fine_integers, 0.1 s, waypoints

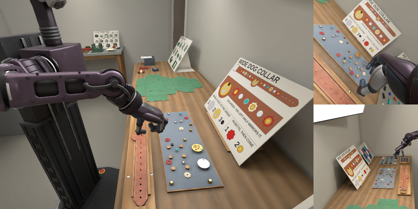R 507 -178 1030, -1 0 -100, 86 51 -1, 19, tips 14 17 91, 14 60 91, 5 37 63, -8 34 56, -18 33 50. Camera 642 -545 1339, -26 84 -48, 96 28 -4
50728,-17794,103030,-15574,-27205,65,1877,1395,1691,9085,1392,5990,9146,473,3667,6268,-843,3379,5603,-1771,3257,5022

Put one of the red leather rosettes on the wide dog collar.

53034,-16422,97268,-16264,-26840,-8,1784,1405,1858,9074,1395,5815,9136,472,3668,6260,-851,3390,5582,-1750,3254,5017
